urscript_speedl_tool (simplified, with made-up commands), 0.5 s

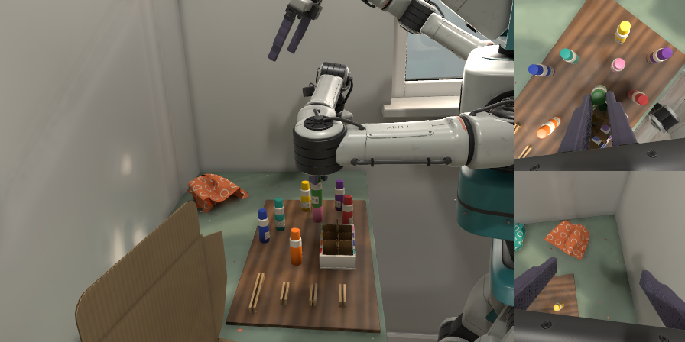R 61 190 1372, -45 87 21, 44 0 90, 128. L 120 458 1074, -12 98 17, 81 0 59, 21. Base. Camera 631, -3 37 93, 100 7 0

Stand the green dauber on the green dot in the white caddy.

right: speedl(in_tool([0.000, 0.000, 0.000, 0.00, 0.00, 0.00]), a=5)
right: rq_move(0)
left: speedl(in_tool([-0.086, 0.000, 0.014, 0.00, 0.00, 0.00]), a=5)
left: rq_move(219)
set_base([0.000, 0.000, 0.000])
